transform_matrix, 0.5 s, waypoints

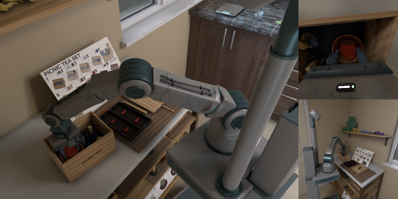R 450 498 70, 1 1 -100, -8 100 1, 51. Base. Camera -226 583 892, 59 -44 -68, -62 -78 -3
matrix: -0.997 -0.082 0.011 0.450 -0.082 0.997 0.011 0.498 -0.012 0.010 -1.000 0.070; gripper: 0.051
base: 0.000 0.000 0.000

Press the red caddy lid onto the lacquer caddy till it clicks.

matrix: -0.997 -0.081 0.010 0.449 -0.081 0.997 0.009 0.498 -0.010 0.008 -1.000 0.078; gripper: 0.041
